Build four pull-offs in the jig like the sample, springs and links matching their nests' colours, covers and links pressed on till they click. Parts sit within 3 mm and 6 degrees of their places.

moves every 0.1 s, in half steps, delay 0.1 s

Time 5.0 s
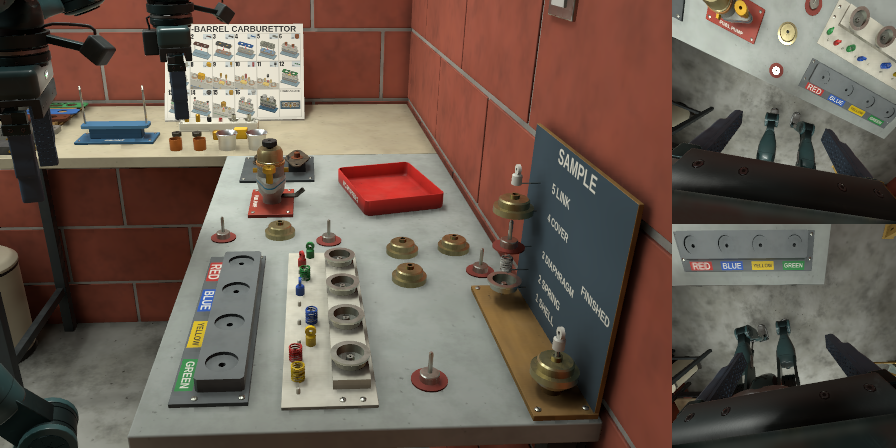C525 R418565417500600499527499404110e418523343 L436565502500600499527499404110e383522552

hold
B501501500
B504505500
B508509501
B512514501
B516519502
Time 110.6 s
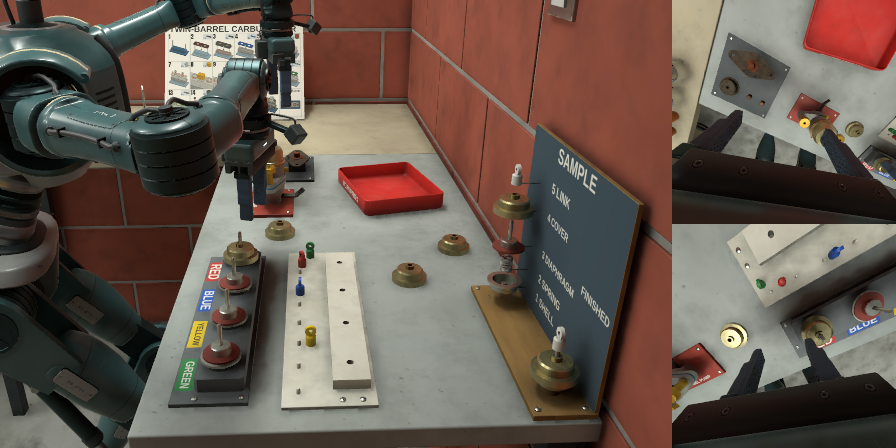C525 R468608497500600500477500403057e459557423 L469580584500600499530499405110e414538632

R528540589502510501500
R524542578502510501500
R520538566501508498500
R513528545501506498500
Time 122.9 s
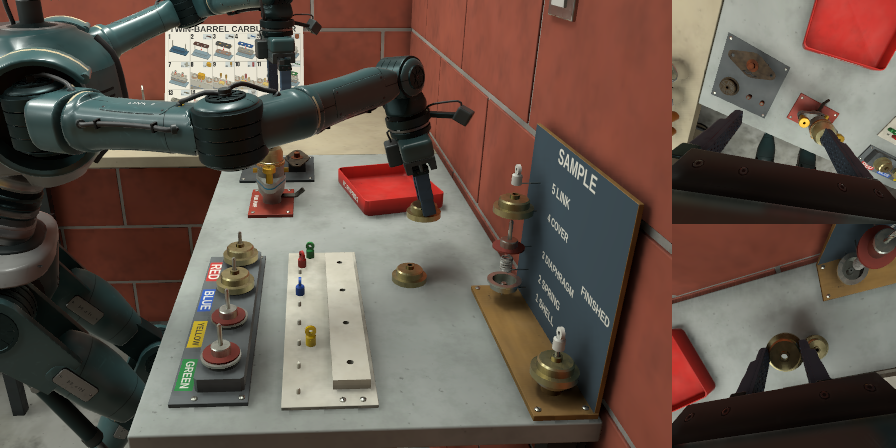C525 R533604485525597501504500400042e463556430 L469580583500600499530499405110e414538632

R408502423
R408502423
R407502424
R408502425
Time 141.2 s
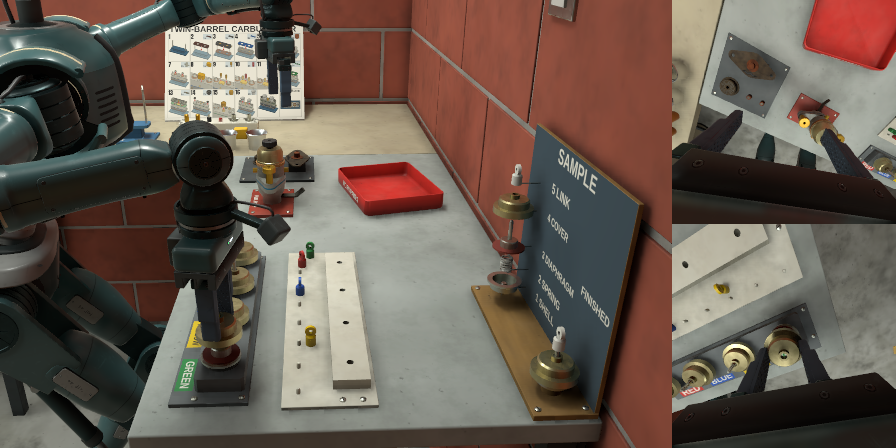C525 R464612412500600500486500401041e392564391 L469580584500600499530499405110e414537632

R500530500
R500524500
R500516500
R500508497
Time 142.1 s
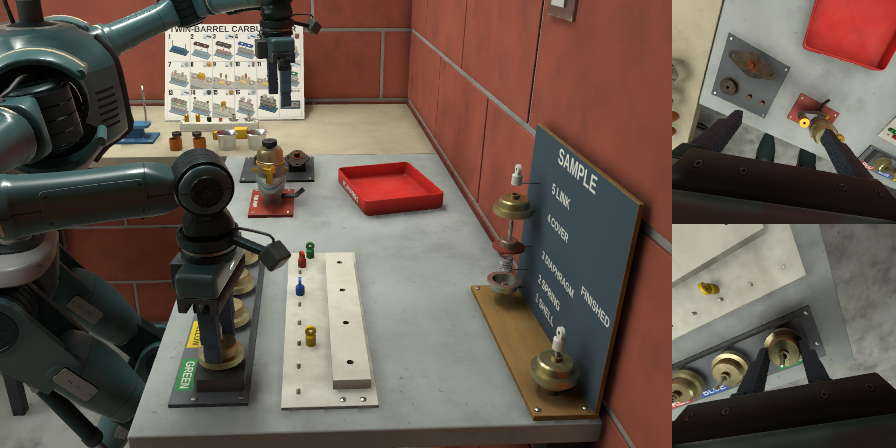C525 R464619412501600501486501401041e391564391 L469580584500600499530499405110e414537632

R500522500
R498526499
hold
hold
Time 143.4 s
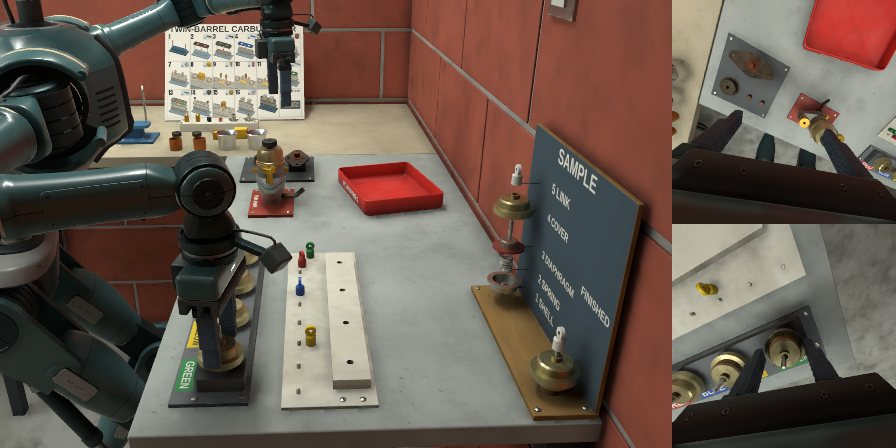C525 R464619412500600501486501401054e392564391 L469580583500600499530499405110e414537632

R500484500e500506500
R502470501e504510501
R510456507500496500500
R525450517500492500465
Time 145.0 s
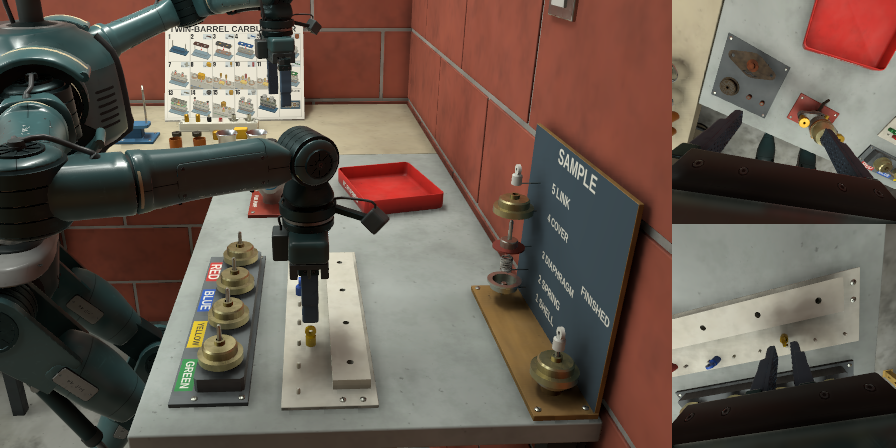C525 R491617428500600500505500400019e423560396 L469580583500600499530499405110e414537632

hold
R500516500
R500530500
R498536499
R498530499500500500481
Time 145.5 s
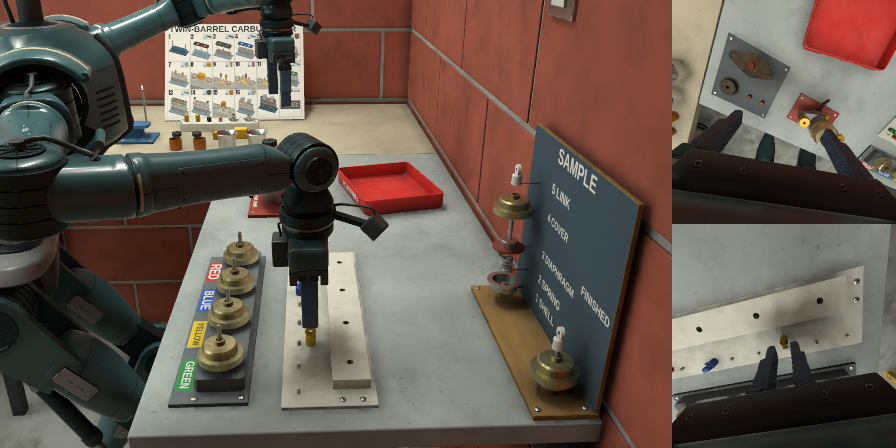C525 R491620428500600500505500400019e423560396 L469580583500600499530499405110e414537632

R500520500
hold
hold
R500500500
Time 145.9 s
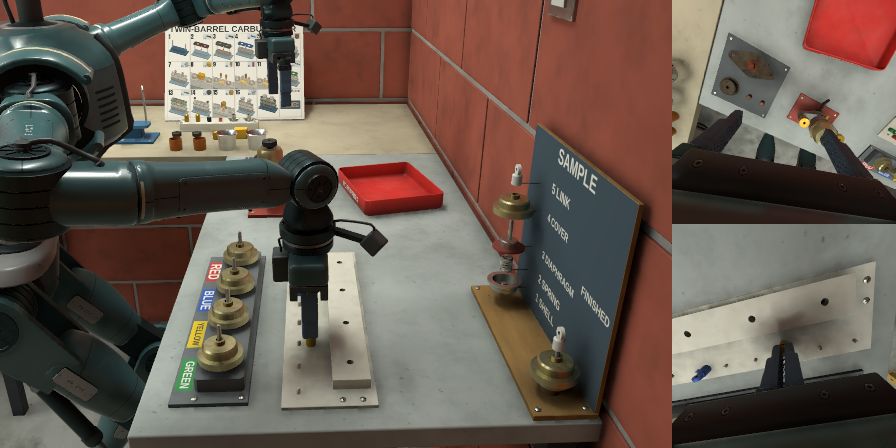C525 R491624428500600500505500400004e423560396 L469580583500600499530499405110e414537632

hold
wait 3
R500486500500508500500
R497472500500518500500
R490458500500542500500
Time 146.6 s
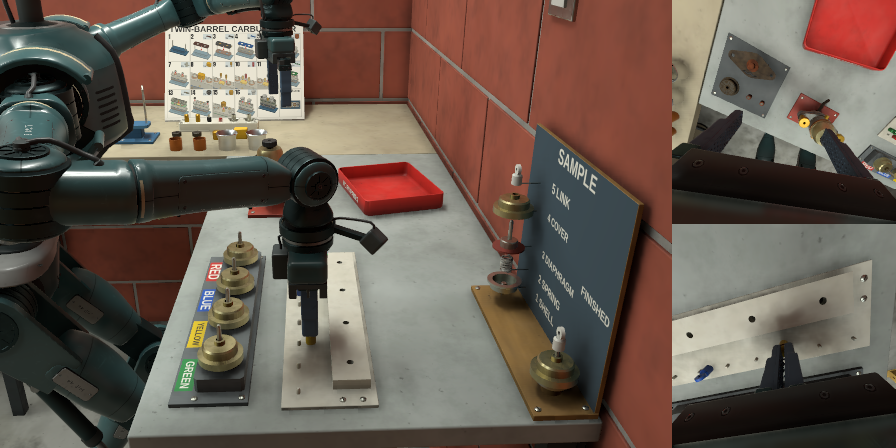C525 R491621428500600500499500400004e423560396 L469580583500600499530499405110e414537632

R477452500500564500500
R464456501502576501500
R454466501502576501500e463506489
R449474501500578503500e457510490
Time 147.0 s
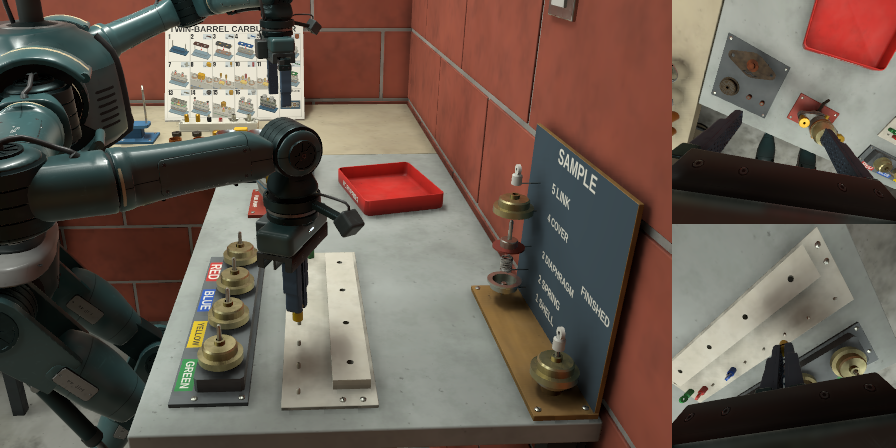C525 R484612428500600500452501413004e417560394 L469580584500600499530499405110e414537632

R444476500500578503500e456510492
R443478502502578501500e452510491
R443480502500578500500
R446480502500578503500
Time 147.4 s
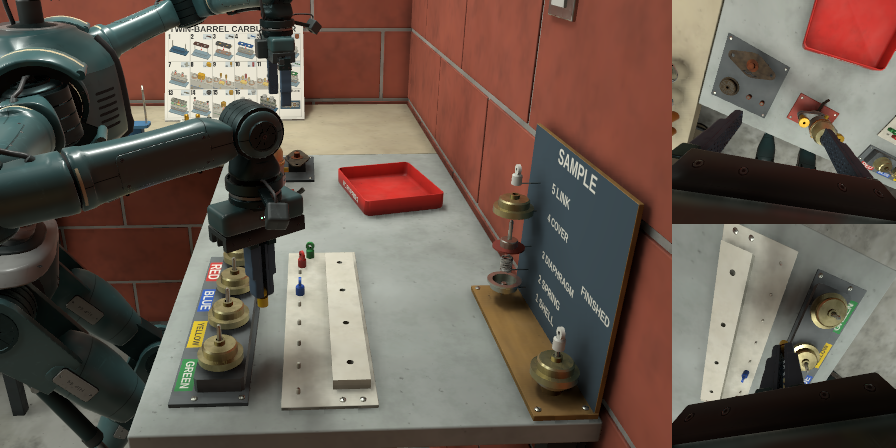C525 R473608428501600500412501452004e407562392 L469580583500600499530499405110e414537632

R447480500500574503500
R459484501502560501500
R470490500500542500500
R484496501500522500500
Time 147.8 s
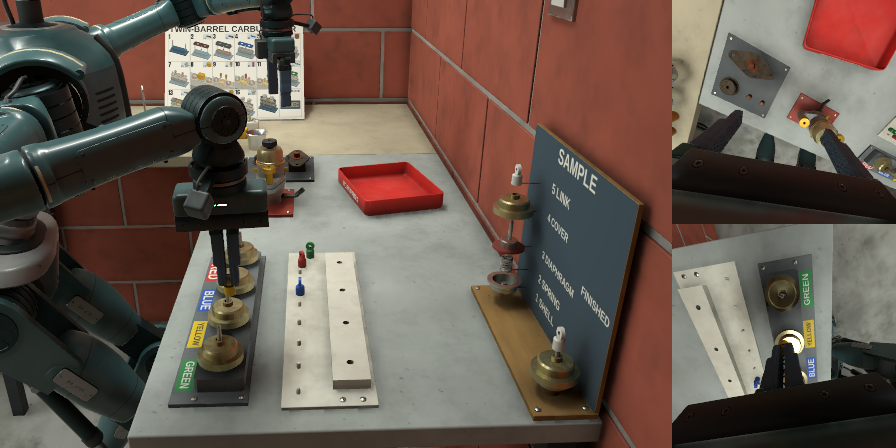C525 R464604429500600500400500493004e400563391 L469580583500600499530499405110e414537632

hold
hold
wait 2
R502500511
R500500520e512504501
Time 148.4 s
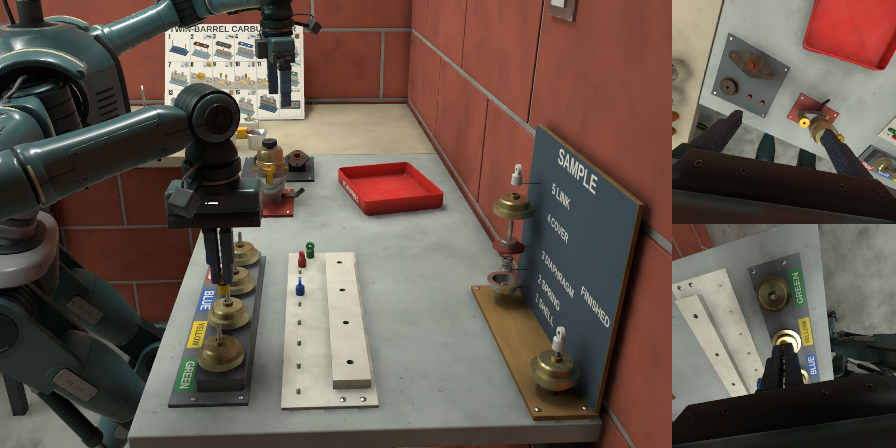C525 R463604429500600500400500497004e400563391 L469580583500600499530499405110e414537632

R500502523e514504501
R500504520
R499506514
R501504508
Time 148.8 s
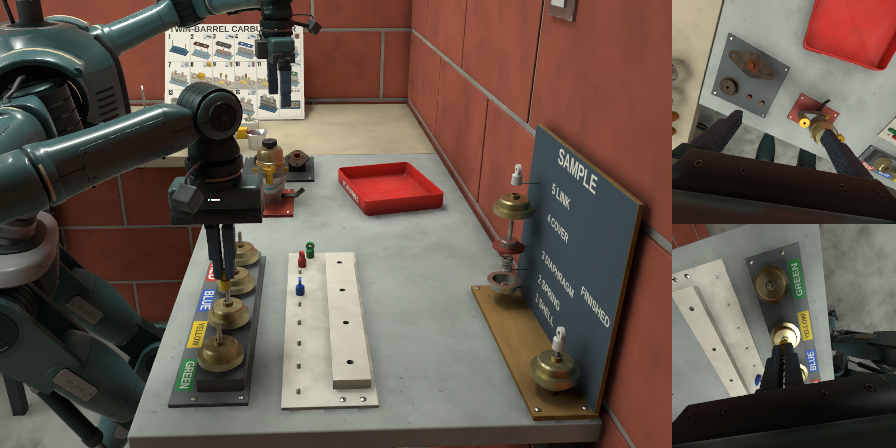C525 R463605433500600500400500496004e402563391 L469580584500600499530499405110e414537632

R500510503
R502514501
R500516500
R498514499
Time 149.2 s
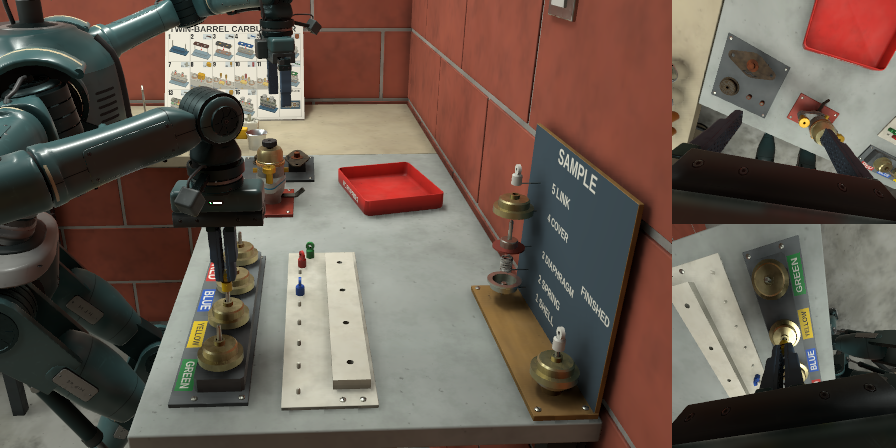C525 R463607434500600500400500496004e402563391 L469580583500600499530499405110e414537632

R498508499
R500504500
hold
hold
R500512500
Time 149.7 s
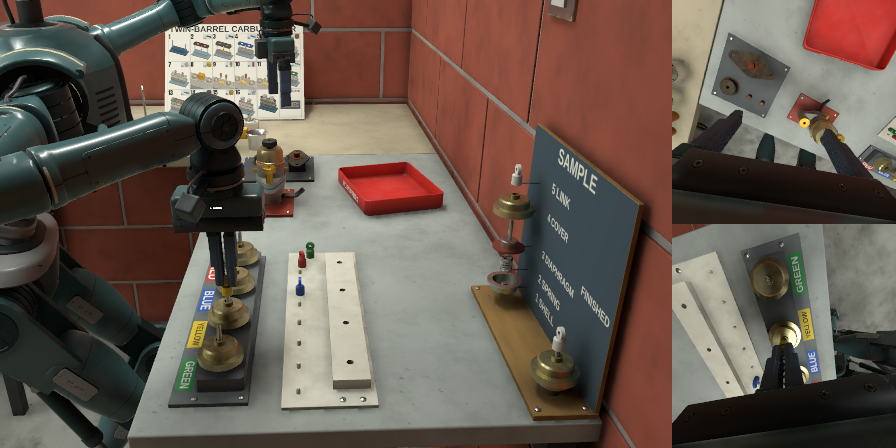C525 R463608434501600500400501496004e402563391 L469580584500600499530499405110e414537632

R500518500
R498522499
R498524499
hold
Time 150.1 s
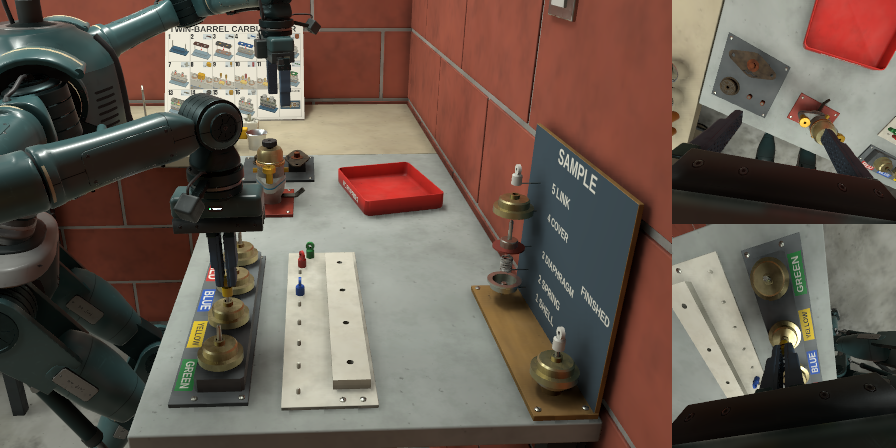C525 R463608434502600499400502496004e402562391 L469580584500600499530499405110e414537632

hold
R500516500
R498510499
R498506499
R498502499500500503512
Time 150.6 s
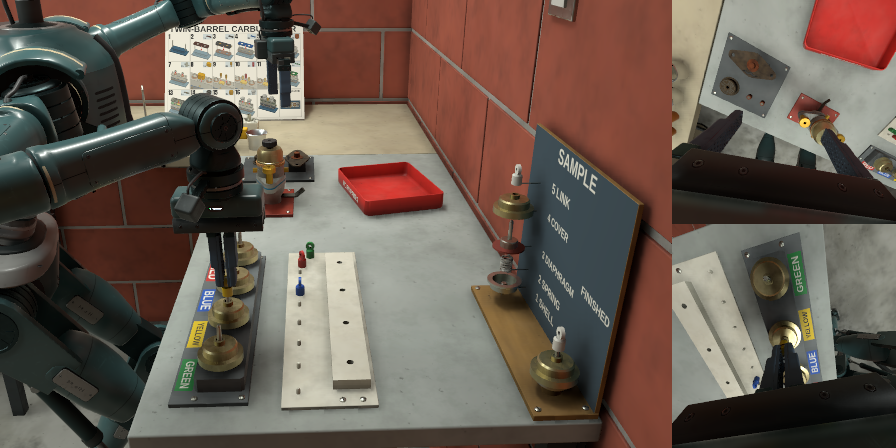C525 R463608434501600500400501496004e402563391 L469580584500600499530499405110e414538632

hold
R500502500
hold
R500498500
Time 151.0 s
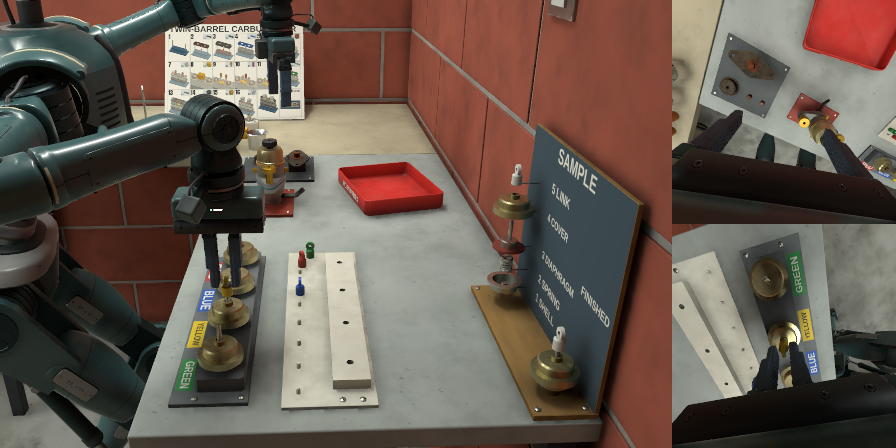C525 R463608434500600500400500496016e402562391 L469580583500600499530499405110e414537632

R500484500
R502468501501500498503
R510464513
R523470530
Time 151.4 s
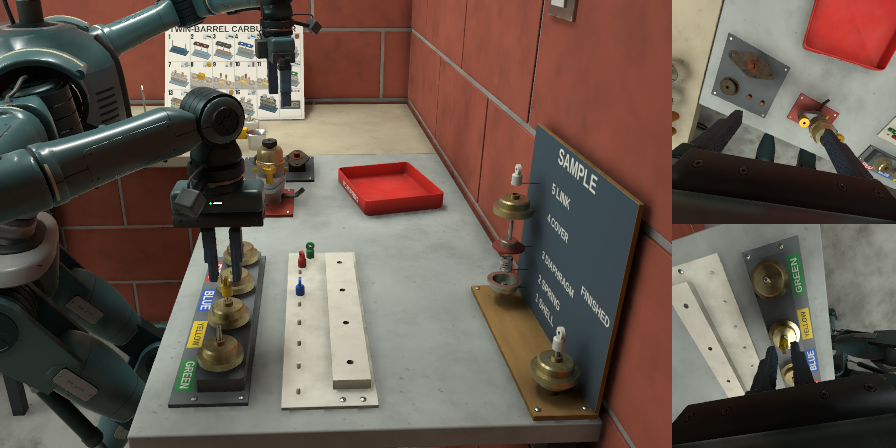C525 R464604434500600500400500496019e404562392 L469580583500600499530499405110e414537632

R543486553499498502500
R560506570
R565532580502498501500
R562550577
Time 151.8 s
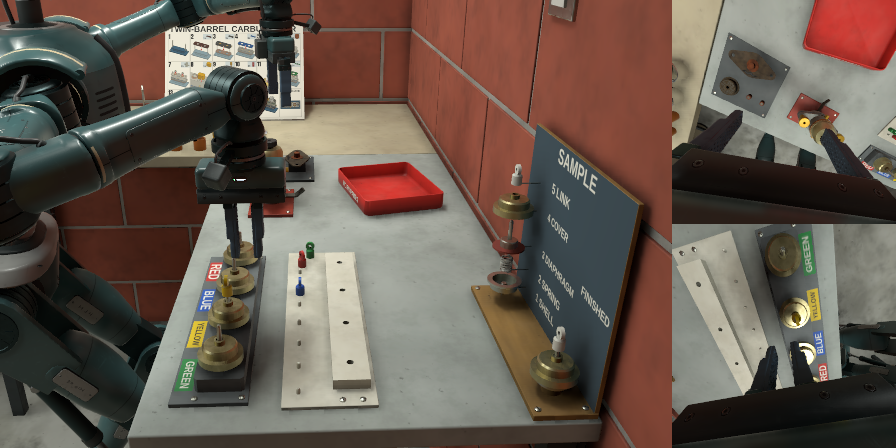C525 R473603446500600499400500496019e422559396 L469580584500600499530499405110e414537632

R555558567
R546558555
R531546539
R519528525
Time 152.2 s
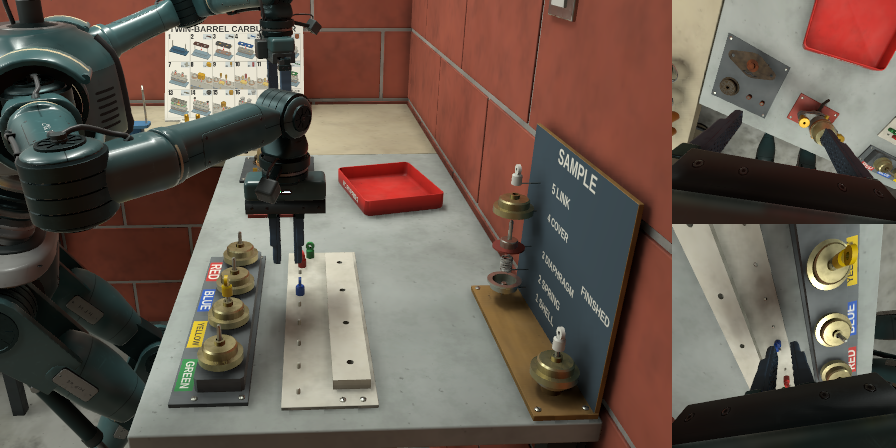C525 R484614459499600500400499495019e436559402 L469580584500600500530499405110e414537632

R510512510
hold
R500500500500498500500
hold
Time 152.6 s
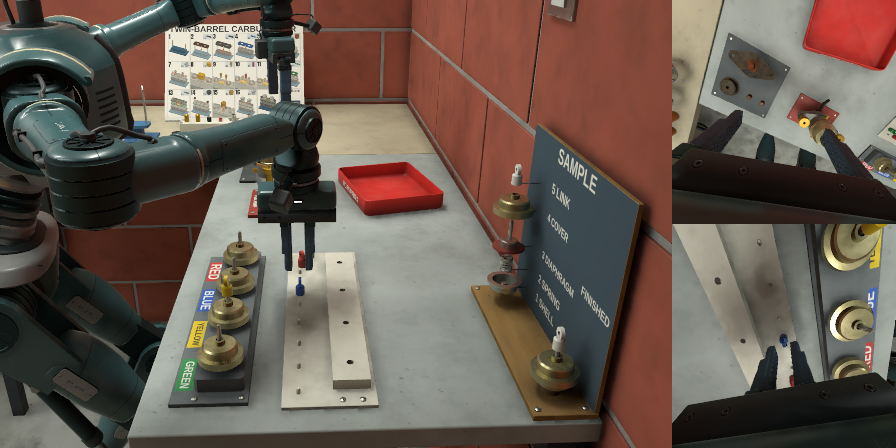C525 R486617461500600500400500495019e438560403 L469580583500600499530499405110e414537632

R500500500
hold
hold
R500516500e500494500 Le500500500
R502532501
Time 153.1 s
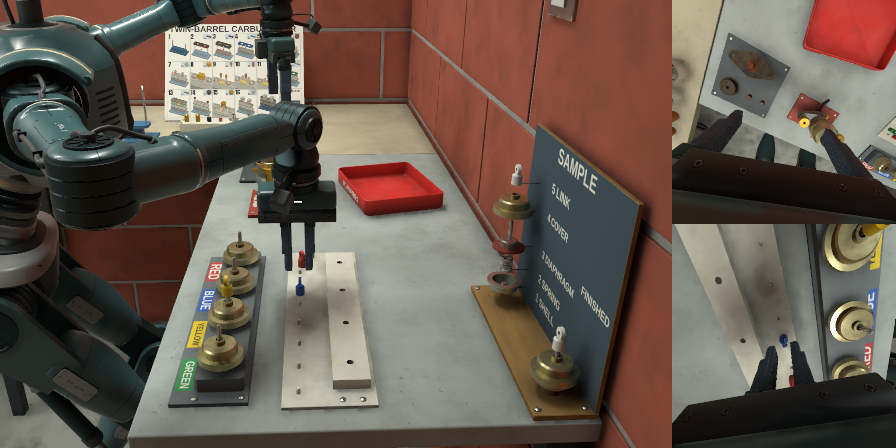C525 R486618461500600500400500494019e438559403 L469580583500600499530499405110e414537632

R503536502
R500530503500500500481
R502518501
R500508500
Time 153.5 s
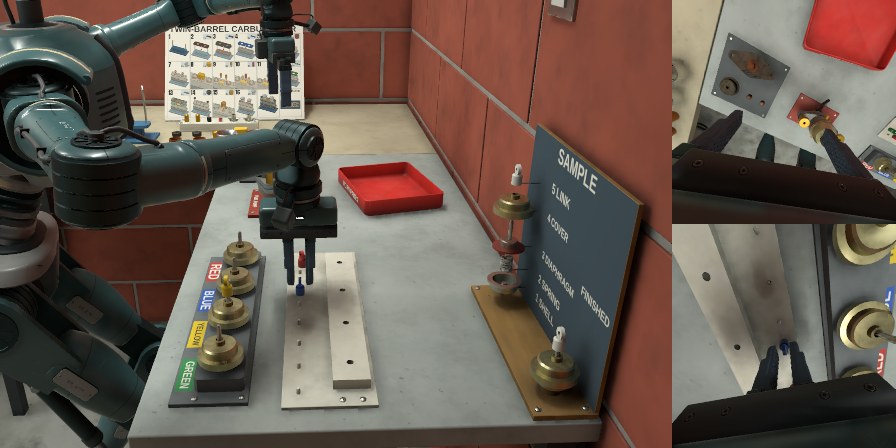C525 R486624461500600500400500494008e439560404 L469580583500600499530499405110e414537632

hold
R500502500
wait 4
R500486500
R497470498
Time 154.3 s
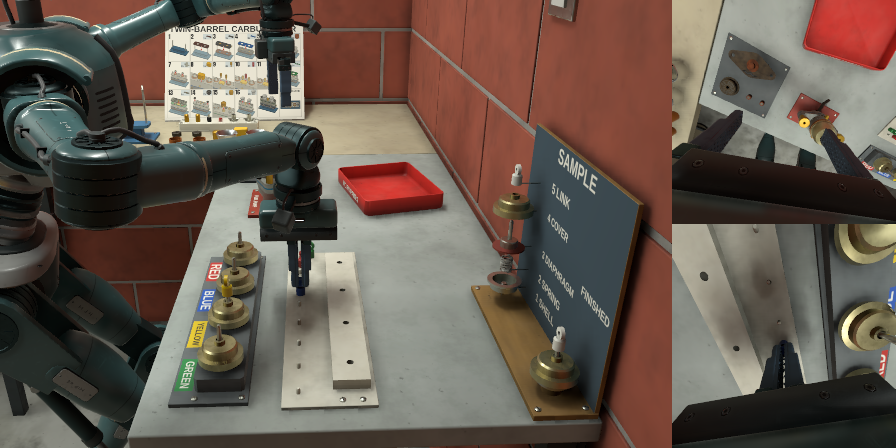C525 R486623461500600500400500494004e439560404 L469580583500600499530499405110e414537632

R480450493
R461440483
R438442473500502500500
R421452465
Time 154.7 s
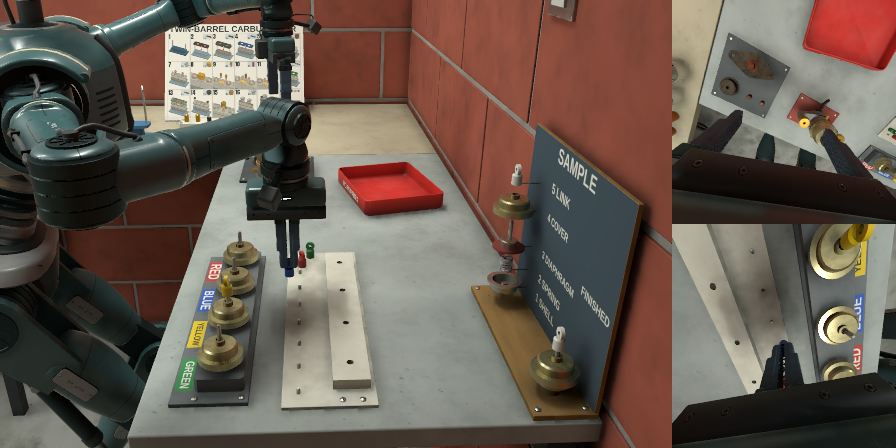C525 R479612458500600500400500495004e431559399 L469580584500600499530499405110e414537632

R418462466500502500500
R429468471499502502500
R450476480
R468486486
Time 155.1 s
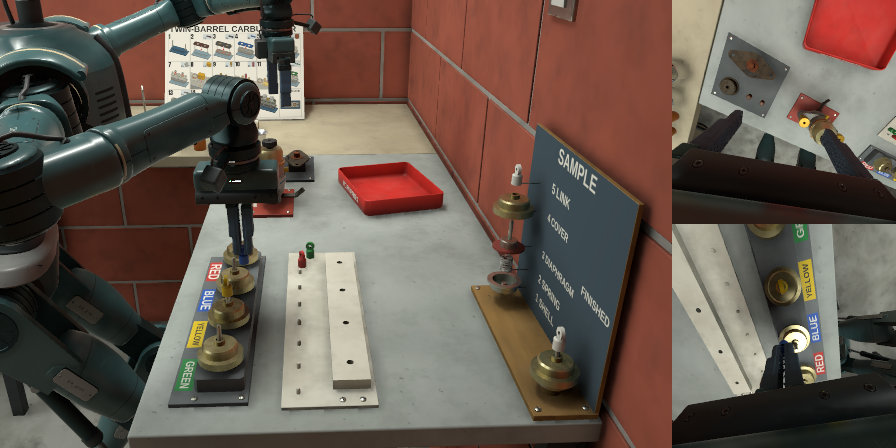C525 R464605452500600500400500496004e418560394 L469580583500600499530499405110e414537632

R485494494
hold
R500500500
hold
hold
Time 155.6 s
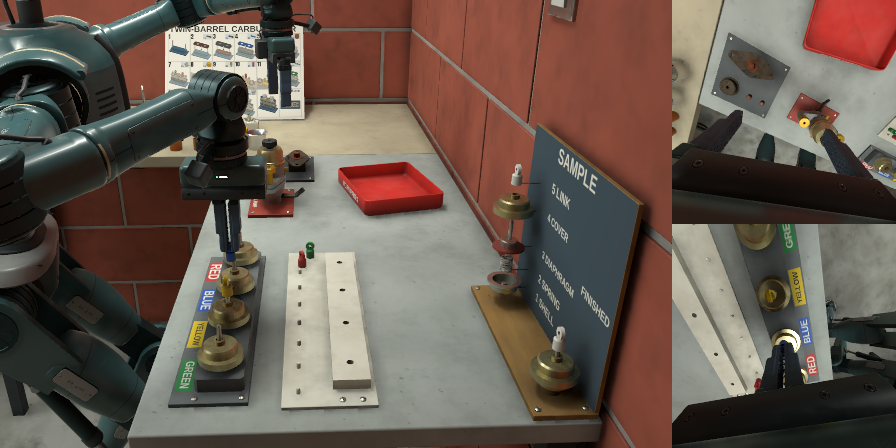C525 R462604451500600500400500496004e416560394 L469580583500600499530499405110e414537632

R500502510
R500502520
R500502523
R501502518
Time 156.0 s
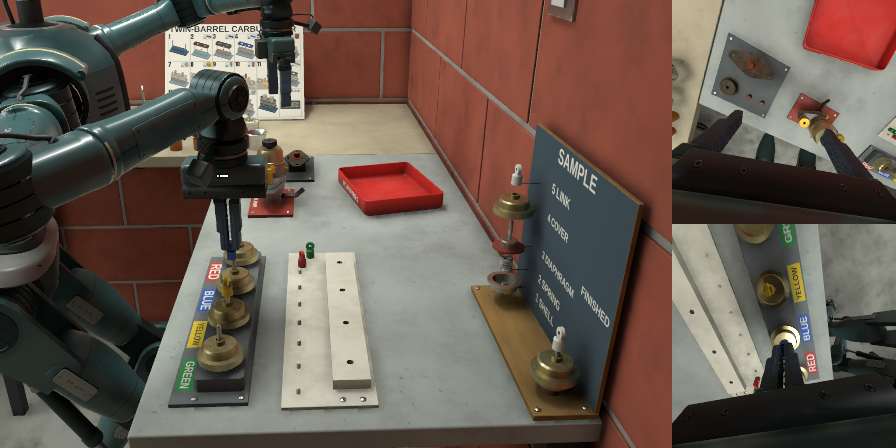C525 R462604454500600500400500496004e419560394 L469580584500600499530499405110e414537632

R499504512
R500506507
R500510503
R500514500
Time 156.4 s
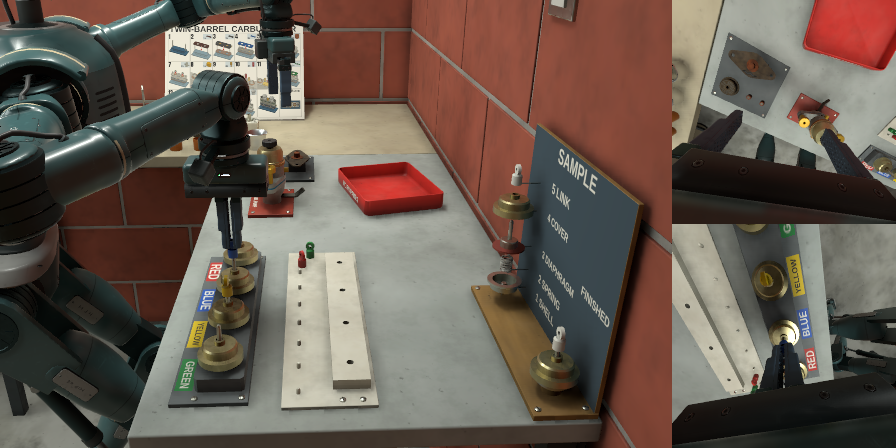C525 R462606456500600500400500496004e420559395 L469580583500600499530499405110e414537632

R500514500
R500514500
hold
R500504500
